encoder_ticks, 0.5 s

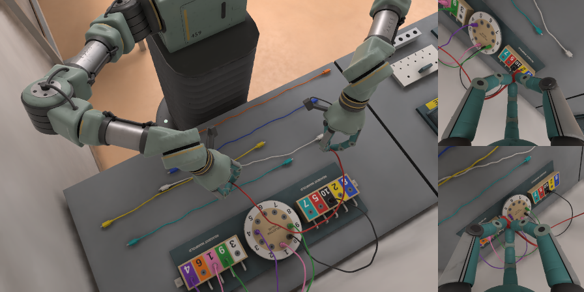R joints 120 44 -110 95 136 -77 40, 561 -182 1092, 24 34 -91, 83 41 37, 7, tips 0 -17 147, 8 2 143, -9 2 144. L joints 120 26 -112 85 133 -77 55, 604 95 1093, 28 -22 -93, -89 31 -34, 7, tips 0 17 147, 9 -1 143, -8 -1 143. Torso joints 342. Base. Camera 716 -299 1868, -30 17 -94, 48 88 0
3415,2545,796,3132,3597,1174,2503,7,0,-17,147,8,2,143,-9,2,144,3409,2343,775,3011,3560,1175,2676,7,0,17,147,9,-1,143,-8,-1,143,342,0,0,2048

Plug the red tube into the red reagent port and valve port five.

3300,2508,813,3124,3182,1486,2542,0,0,-13,146,-3,0,137,3,-2,137,3314,2312,753,2974,3134,1473,2744,0,0,14,146,-5,1,136,5,2,135,341,0,0,2048
